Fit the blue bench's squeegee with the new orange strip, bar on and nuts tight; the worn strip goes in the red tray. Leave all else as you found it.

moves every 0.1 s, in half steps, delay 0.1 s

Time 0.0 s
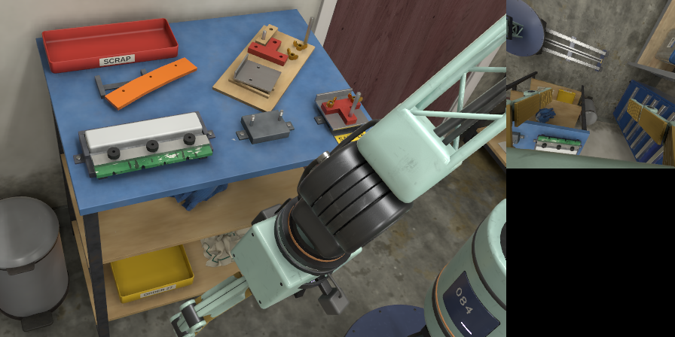C549 R522689341477597510418487444176e617522364

hold
R500500504498504501500
R499500513496512502500
R498500529495524502500
R494500546490538502494
R491498563486552504500
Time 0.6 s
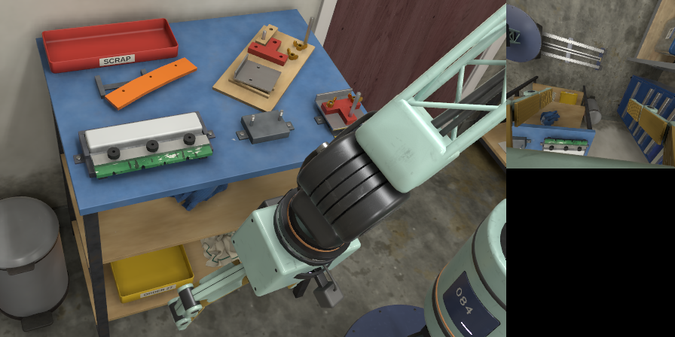C549 R522690346478597510410483460169e617522367

R490498577484564507500
R493498582484570507500
R494498584484570507495
R492498585484570507500
R492498585484570507500
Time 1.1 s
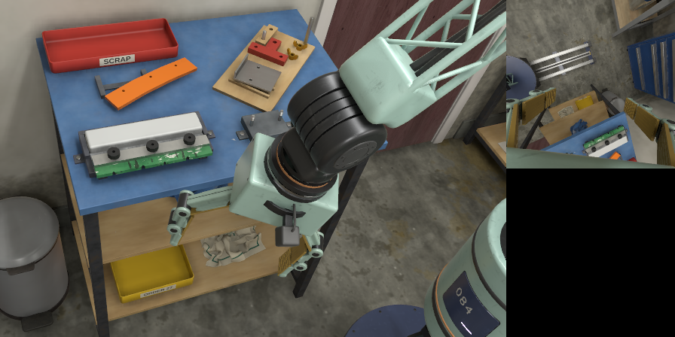C549 R519689367477597507406476523165e617520378

R490498585484570507500
R491498583485570507494
R492498585485570507500
R491498583485570507500
R492498585485570507500
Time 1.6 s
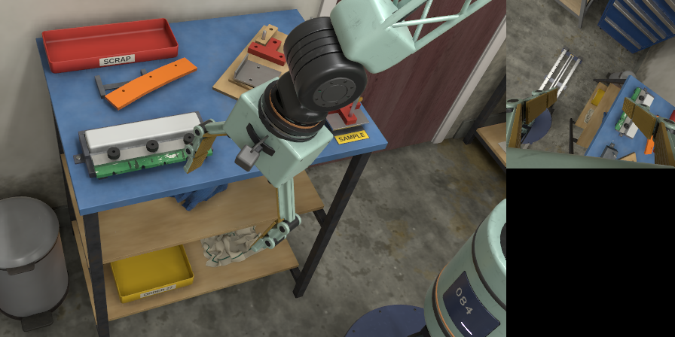C549 R517689389476597506441481579159e617520388

R492498585486570508494
R492498585486570508500
R492498585486570508500
R489498584484570509500
R491498583484570509495
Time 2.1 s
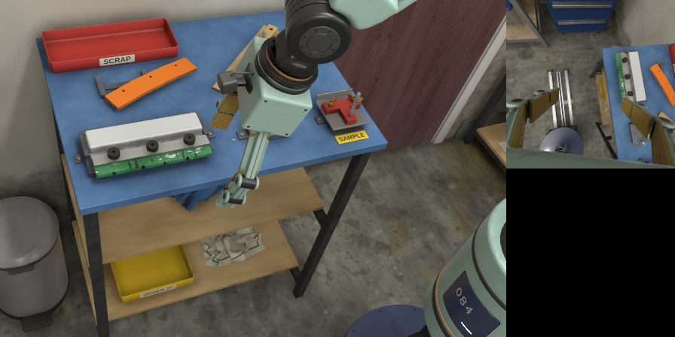C549 R514688412473596506503494600153e617520397

R492498585484570509500
R492500585484570509500
R490500585484570509500
R489498584484570509492
R491498583486568508500
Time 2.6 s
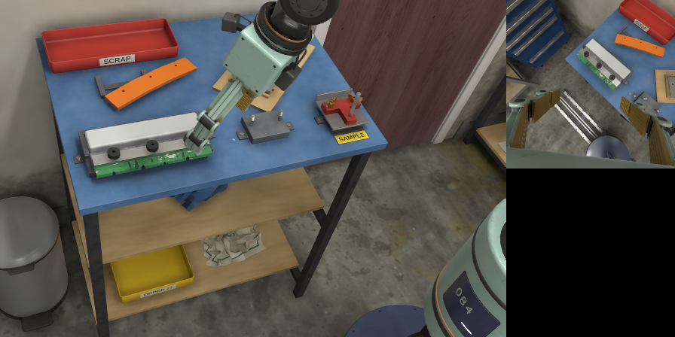C549 R512688434470595507562513577140e616521407

R493498582487566510500
R492498571487560510500
R494498560491548509500
R495500542494534505500
R497500523497520503500
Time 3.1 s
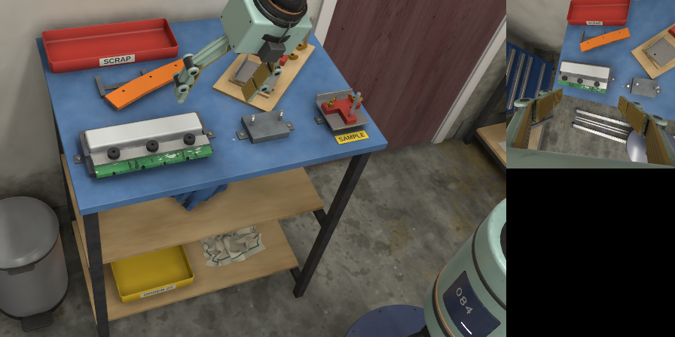C549 R510687451468594510589526536140e614523414

R499500512501510502500
hold
hold
hold
hold
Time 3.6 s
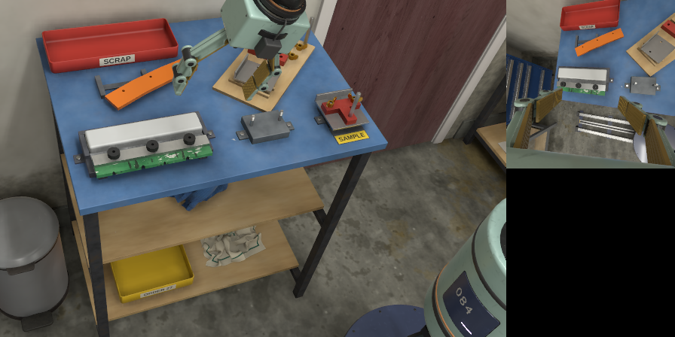C549 R510687452468594512591527532140e614523414

hold
hold
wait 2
R498506501497504499495
R496514502495508498481
R490528507492520497500
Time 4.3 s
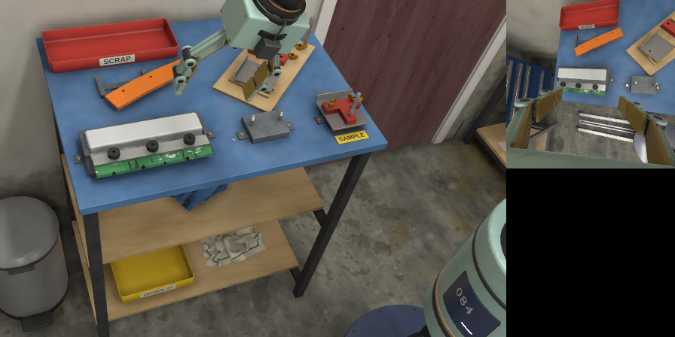C549 R510689452469594511592527529139e613524415

R486538508487532495463
R483548510483548492500
R482554513480558489471
R483556512480562489500
R482556514482564488476
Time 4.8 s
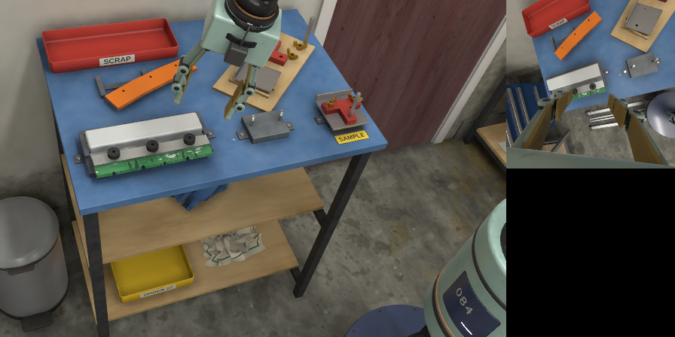C549 R506701455481598507597520483086e598532421

R483552512484566488500
R481552511485564487475
R483556512488562488500
R484556509492558488479
R492548506496546491500
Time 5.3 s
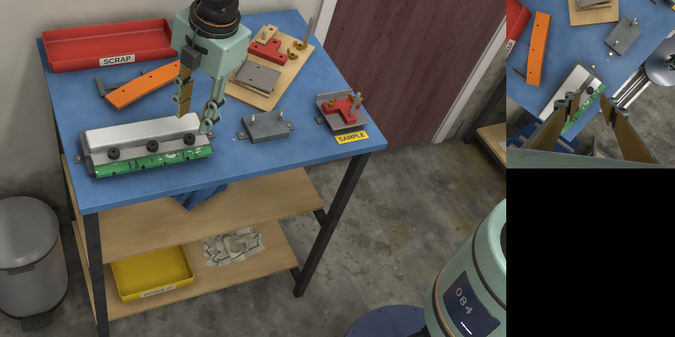C549 R501715458496600501572504431042e581546428

R496536502498530495500
R501522502499516498500
R498512501500508500500
hold
R500500500500500500500
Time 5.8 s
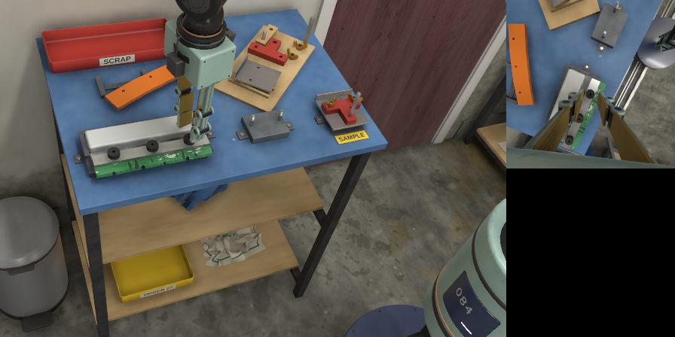C549 R501721459500600500560500420038e576550430

hold
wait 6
R500504500500508500500
R500510500500518500500
R500518500500534500500
R498520501500550500500
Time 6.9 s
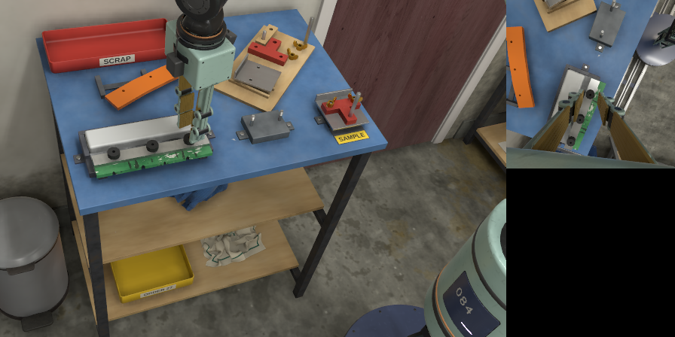C549 R501722459500600500553500415038e575551430

R498522501500564500500
R498520501500570500500
R500518500500564500500
R500514500501552502500
R502510499501536502500
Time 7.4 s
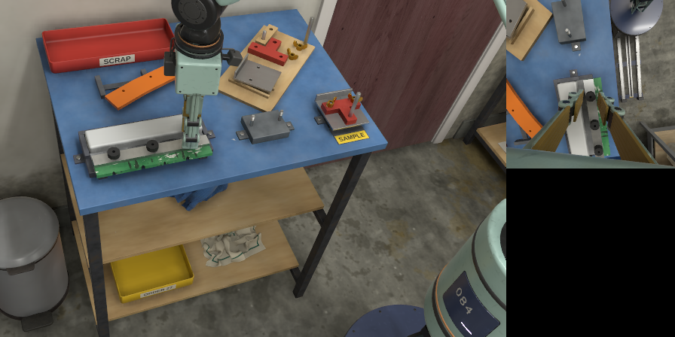C549 R500728459500600500499500400038e572554431

R502506499500520500478
R500502500500508500500
hold
R500500500
hold
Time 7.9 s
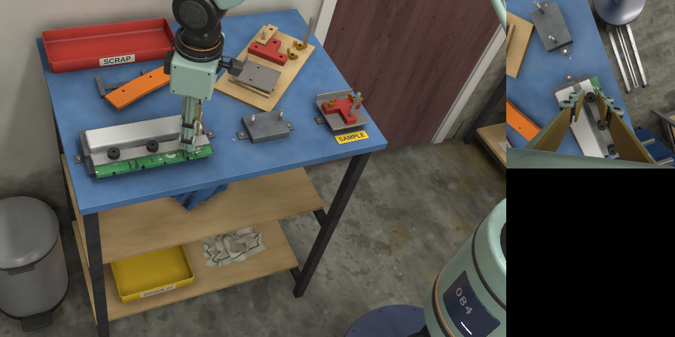C549 R500729459500600500486500401025e572554431

hold
hold
hold
R500502500500500500490
hold
hold
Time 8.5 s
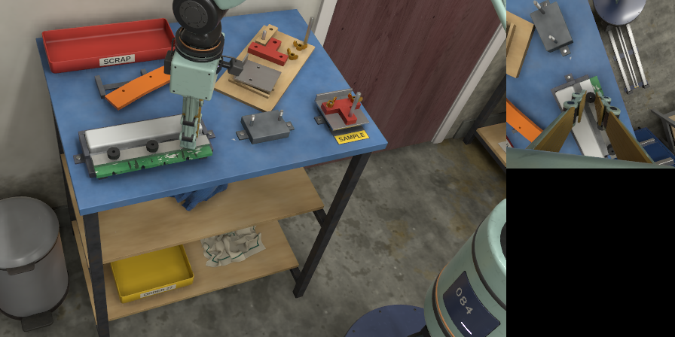C549 R500729459500600500486500401024e572554431

hold
hold
R500502500500492500500
R500502500500482500500
R500502500500462500500
R500502500500442500500
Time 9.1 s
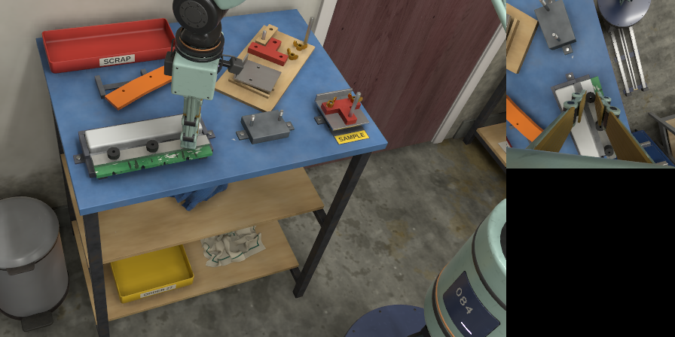C549 R500729459500600500500500400024e572554431

R500502500500426500500
R500502500500420500500
R500502500500416500500
R500502500500416500500
R500502500500416500500
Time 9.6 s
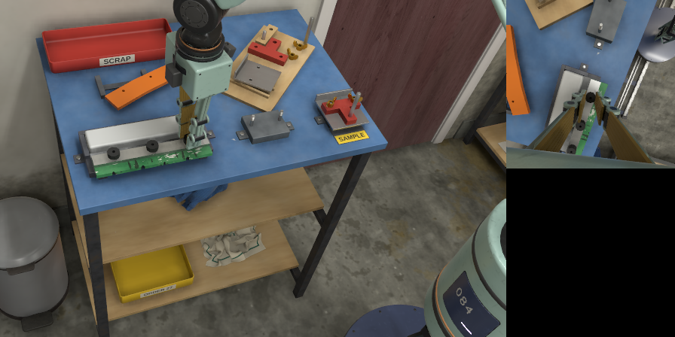C549 R500729459499600500566500425024e572554431

R500502500500416500500
R500502500500416500500
R500502500500416500500
R500502500502416499500
R500502500502414499500
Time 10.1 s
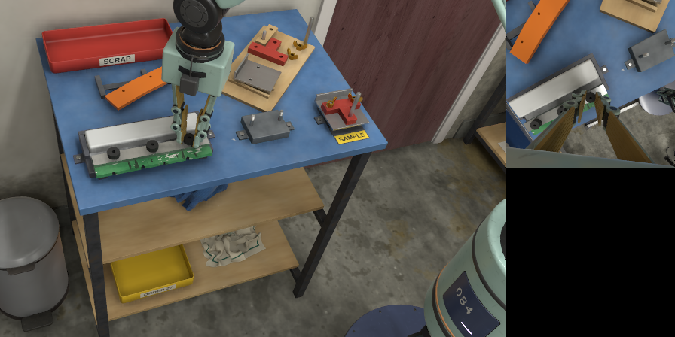C549 R500729459500600500600500492024e572554431

R500502500500416500500
R500502500500416500500
R500502500500416500500
R500502500500416500500
R500502500502416499500
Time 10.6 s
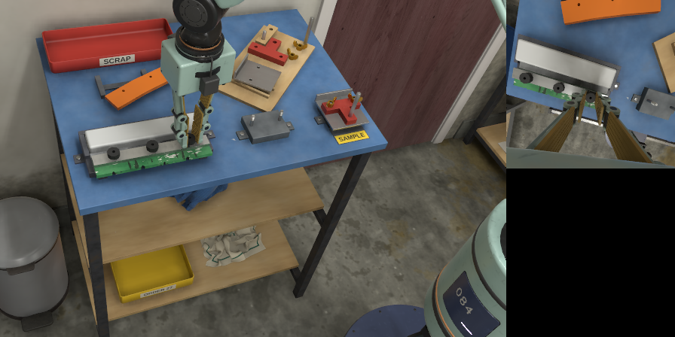C549 R500729459500600500577500564024e572554431

R500502500502416499500
R500502500500416500500
R500502500500416500500
R500502500502416499500
R500502500500418500500
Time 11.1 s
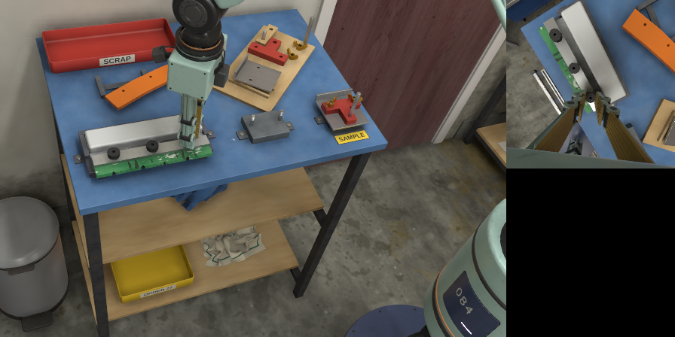C549 R500729459500600500511500599024e572554431

R500502500500416500500
R500502500502416499500
R500502500500416500500
R500502500500418500500
R500502500502418499500
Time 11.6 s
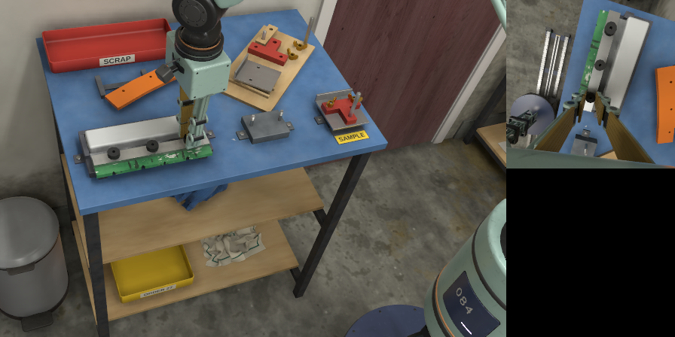C549 R500729459500600500439500579024e572554431

R500502500500416500500
R500502500500416500500
R500502500500416500500
R500502500500416500500
R500502500500416500500
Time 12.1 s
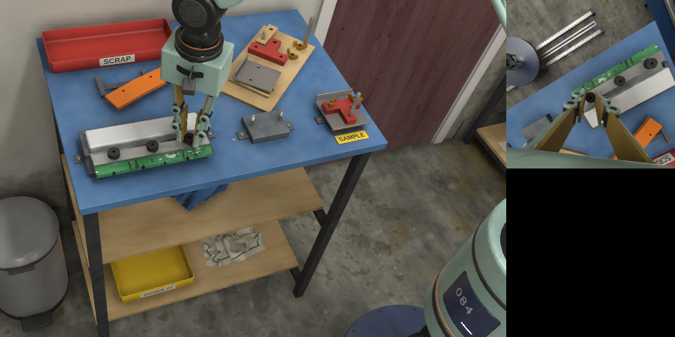C549 R500728459500600500401500514024e572554431

R500502500500416500500
R500502500500418500500
R500502500500418500500
R500502500500418500500
R500502500500424500500
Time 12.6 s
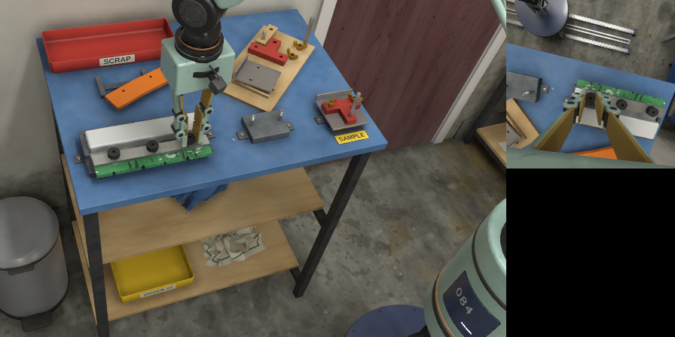C549 R500728459500600500419500442024e572554431

R500502500500436500510
R500502500500456500500
R500502500500478500500
R500500500500500500500
R500498500500520500500
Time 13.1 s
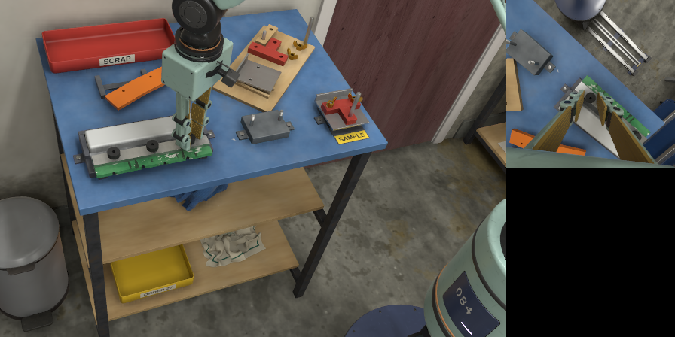C549 R501729459500600500442500418034e572554431

R500498500500542500500
R500500500500562500500
R500500500500576500500
R500500500500582500500
R500500500500582500500
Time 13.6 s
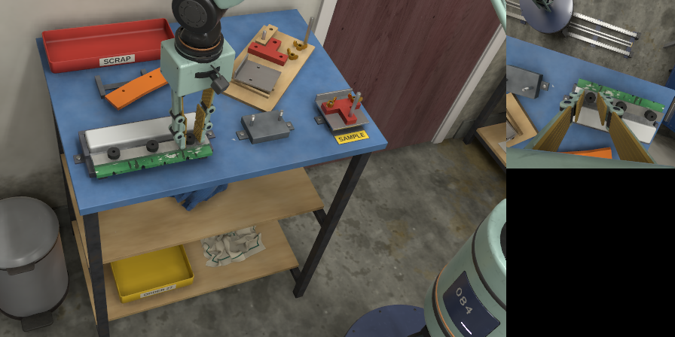C549 R501729459500600500408500462034e572554431

R500500500500582500500
R500500500500584500500
R500500500500584500500
R500500500500584500500
R500500500500584500500
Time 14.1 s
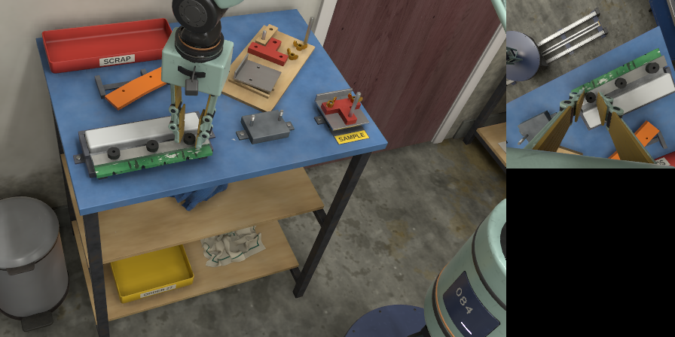C549 R500729459500600500407500537034e572554431

R500500500500584500500
R500500500500582500500
R500502500500582500500
R500500500500584500500
R500500500500584500500
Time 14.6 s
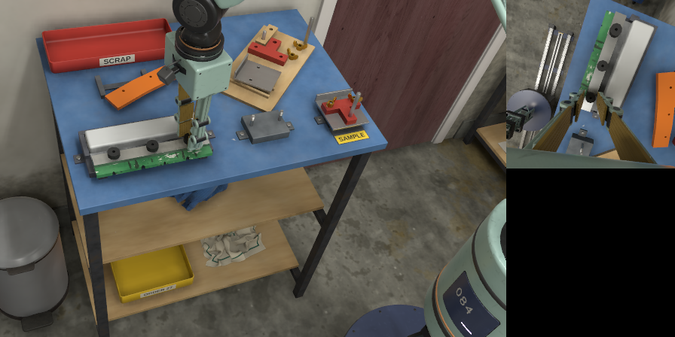C549 R501729459500600500459500591034e572554431

R499500498500584500500
R499500498500582500500
R500500500500582500500
R501500502500584500500
R500500500500584500500
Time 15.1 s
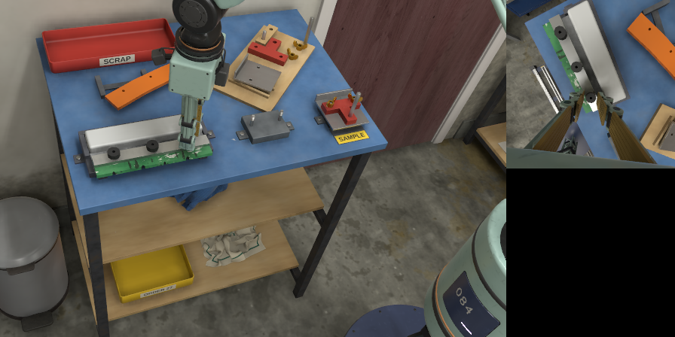C549 R500729459500600500534500594034e572554431

R500500500500584500500
R500500500500582500500
R500500500500582500500
R500500500500584500500
R500500500500584500500
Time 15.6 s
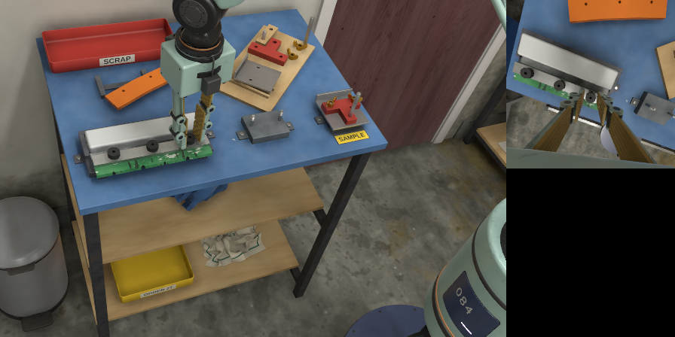C549 R500729459500600500590500544034e572554431

R500500500500584500500
R500500500500584500500
R500500500500582500500
R500500500500582500500
R500500500500584500500
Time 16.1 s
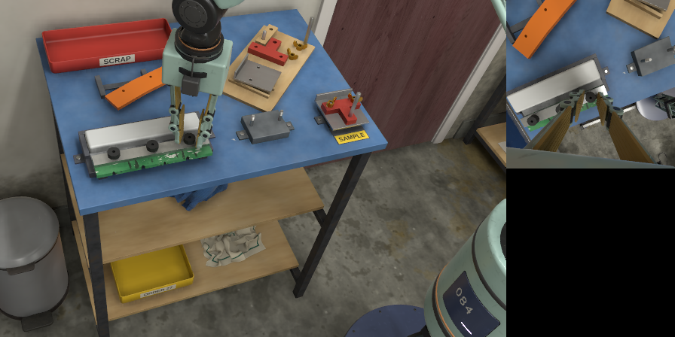C549 R500729459500600500595500469034e572554431

R500500500500584500500
R500500500500584500500
R500500500500582500500
R500500500500582500500
R500500500500584500500
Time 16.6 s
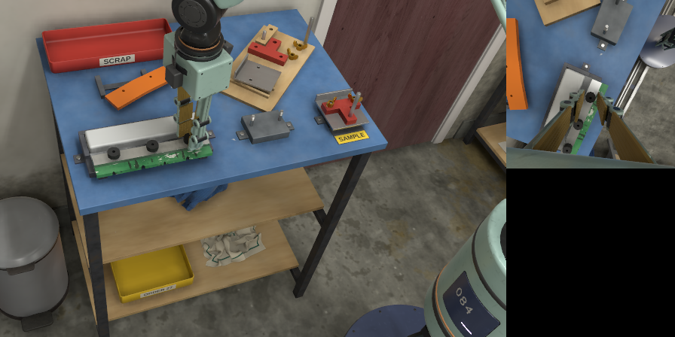C549 R500729459500600500547500412034e572554431

R500500500500582500500
R500500500501574502500
R500500500501558502485
R500500500500538500500
R500500500500520500500
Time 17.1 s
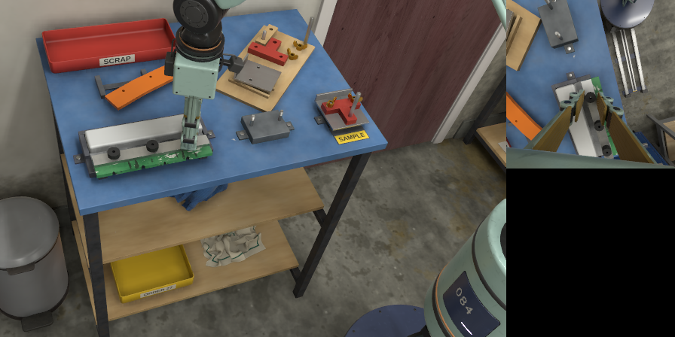C549 R500728459500600500490500401032e572554431

R500500500500508500500
hold
R500500500
R500500500500500500492
hold
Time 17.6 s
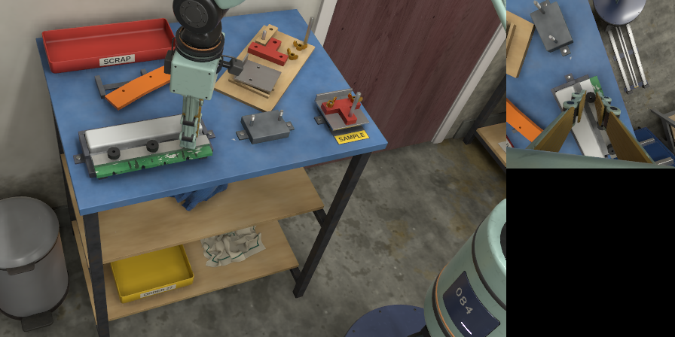C549 R500729459500600500486500401025e572554431

hold
R500500500500492500500
R500500500500480500500
R500500500500460500500
R500500500500442500500
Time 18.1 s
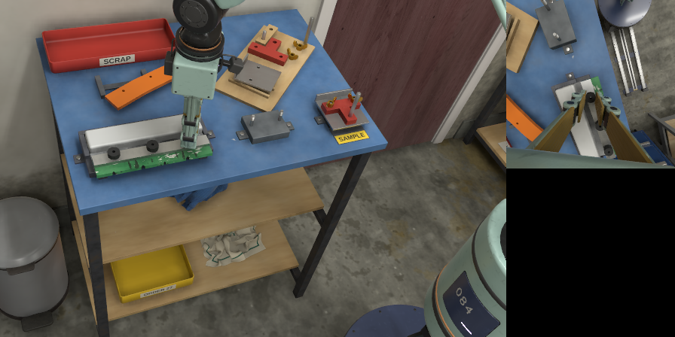C549 R500729459500600500501500400025e572554431

R500500500500428500500
R500500500500422500500
R500500500500418500500
R500500500500416500500
R500500500500416500500
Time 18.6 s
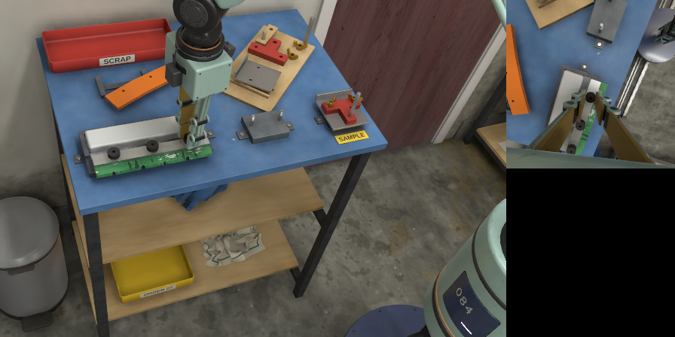C549 R500729459500600500566500425025e572554431

R500500500500416500500
R500500500500416500500
R500500500500416500500
R500500500500418500500
R500500500500418500500
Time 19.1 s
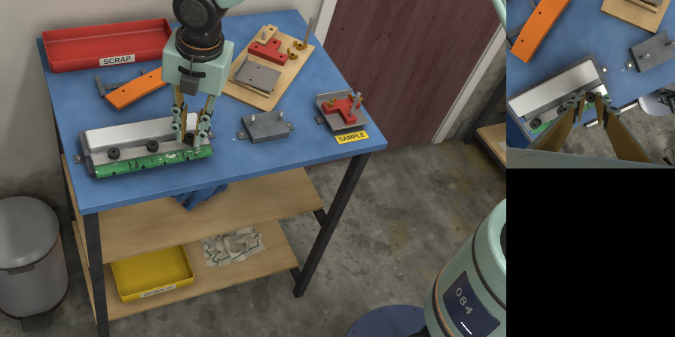C549 R500728459500600500600500492025e572554431

R500500500500416500500
R500500500500416500500
R500500500500416500500
R500500500500416500500
R500500500500416500500
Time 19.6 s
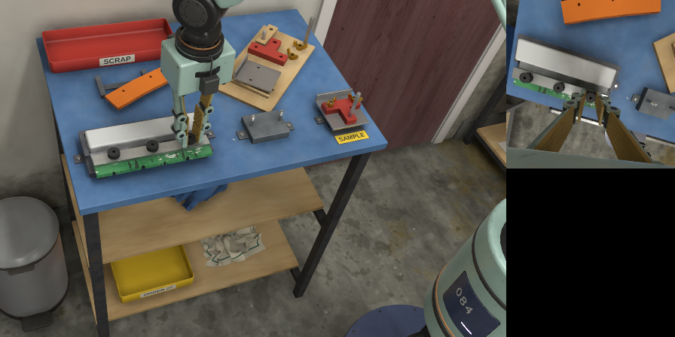C549 R501728459500600500577500564025e572554431

R500500500500418500500
R500500500500418500500
R500500500500416500500
R500500500500416500500
R500500500500416500500
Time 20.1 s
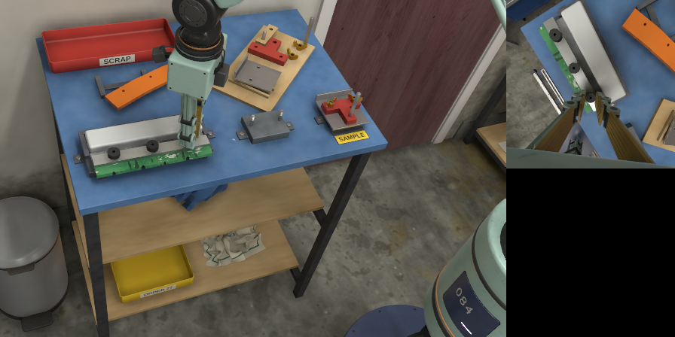C549 R501728459500600500511500599025e572554431

R500500500500416500500
R500500500500416500500
R500500500500418500500
R500500500500418500500
R500500500500416500500
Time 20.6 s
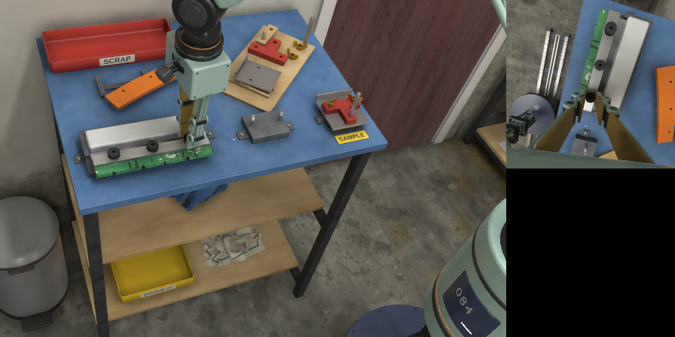C549 R501728459500600500439500579025e572554431

R500500500500416500500
R500500500500416500500
R500500500500416500500
R500500500500416500500
R500500500500418500500
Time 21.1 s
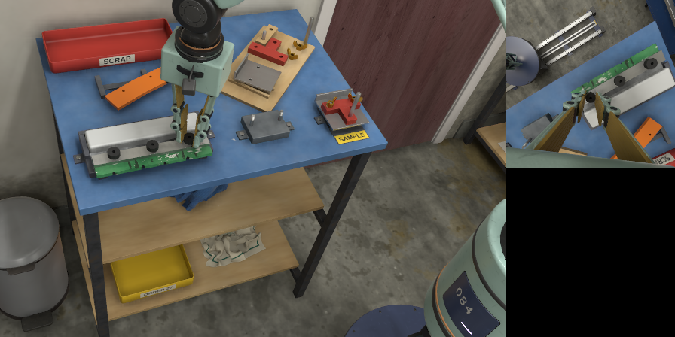C549 R500728459500600500401500514025e572554431

R500500500500418500500
R500500500500416500500
R500500500500416500500
R500500500500418500500
R500500500500426500500
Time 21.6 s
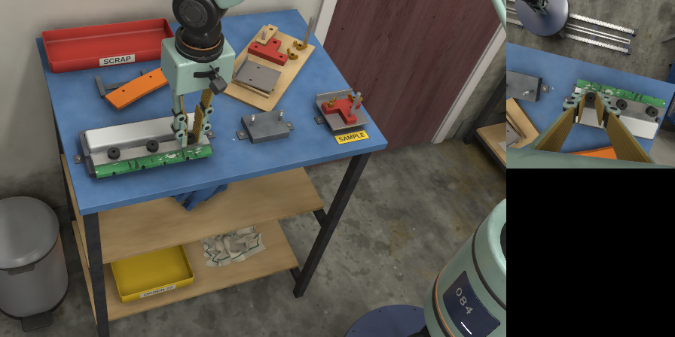C549 R500728459500600500419500441025e572554431

R500500500500436500510
R500500500500456500509
R500500500500478500500
R500500500500500500500
R500500500500520500500
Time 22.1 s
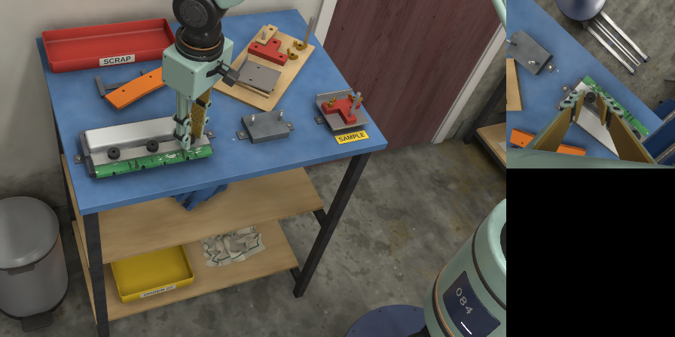C549 R500728459500600500442500418034e572554431

R500500500500542500500
R500500500500562500500
R500500500500574500500
R500500500500580500500
R500500500500584500500
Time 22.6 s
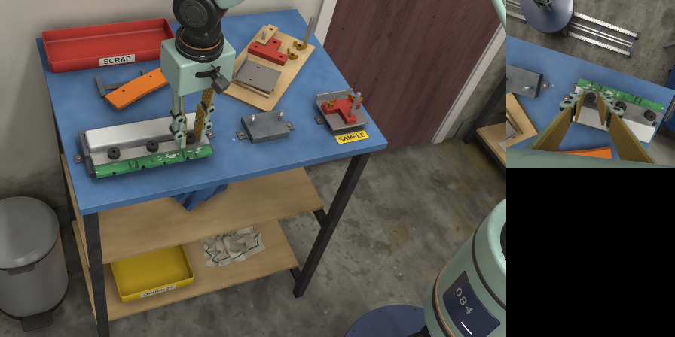C549 R500728459500600500408500461034e572554431

R500500500500584500500
R500500500500584500500
R500500500500584500500
R500500500500584500500
R500500500500582500500
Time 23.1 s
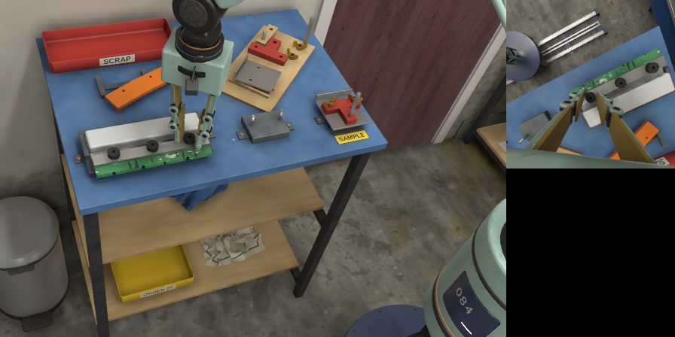C549 R500728459500600500407500537034e572554431

R500500500500582500500
R500500500500584500500
R500500500500584500500
R500500500500584500500
R500500500500582500500
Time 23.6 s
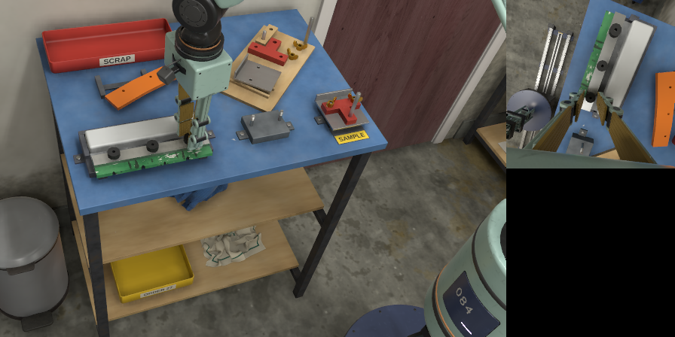C549 R500728459500600500459500591034e572554431

R499500498500582500500
R499500498500584500500
R500500500500584500500
R501500502500584500500
R500500500500584500500
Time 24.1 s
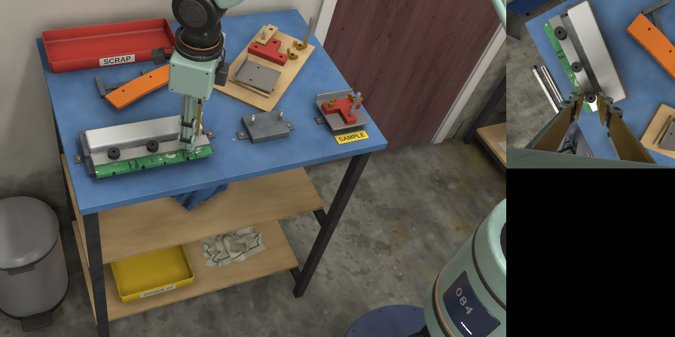C549 R500728459500600500534500594034e572554431

R500500500500582500500
R500500500500582500500
R500500500500584500500
R500500500500584500500
R500500500500584500500
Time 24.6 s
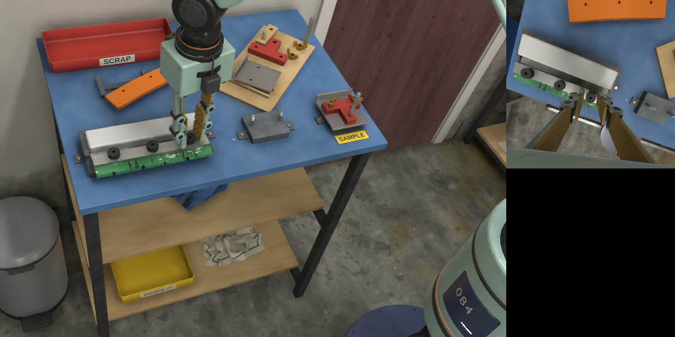C549 R500728459500600500590500544034e572554431

R500500500500582500500
R500500500500582500500
R500500500500584500500
R500500500500584500500
R500500500500584500500
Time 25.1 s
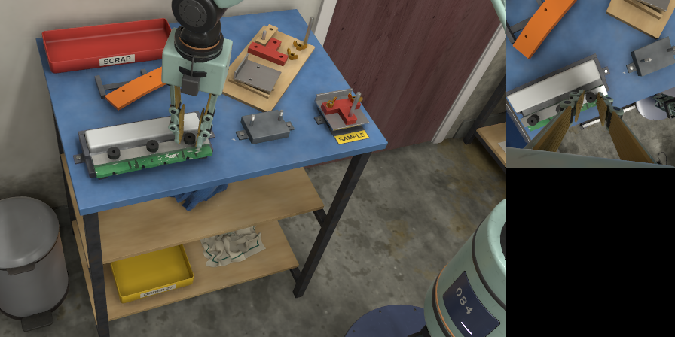C549 R500728459500600500595500469034e572554431

R500500500500584500500
R500500500500582500500
R500500500501582502500
R500500500501584502500
R502500499500584500500
